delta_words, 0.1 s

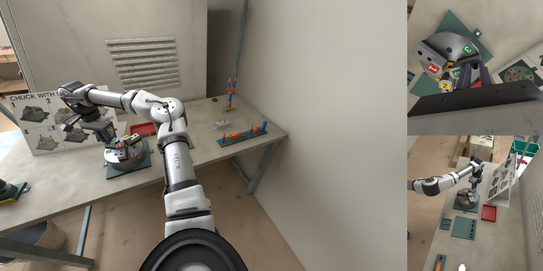R -440 426 443, -1 100 1, -98 -1 18, 20. Base. Camera 547, 0 67 74, 100 0 0

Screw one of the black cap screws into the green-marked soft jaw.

R right 0 ccw 30 tipright 1 B500500500
